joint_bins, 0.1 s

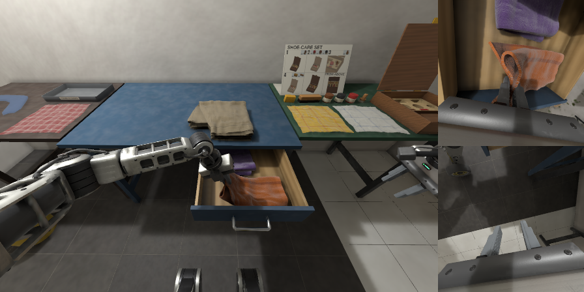R joints 93 97 -103 102 -93 76 -84, 338 -512 862, 9 0 -100, 100 0 9, 40. L joints 59 21 -82 90 -109 65 65, 418 -30 759, -1 -39 -92, 0 -92 39, 7. Torso joints 370. Base. Head 0 45. Camera 121 0 1245, 71 0 -71, 0 -100 0

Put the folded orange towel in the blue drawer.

128 128 128 128 128 128 128 92 128 128 126 126 126 130 128 10 128 128 128 128 128 128
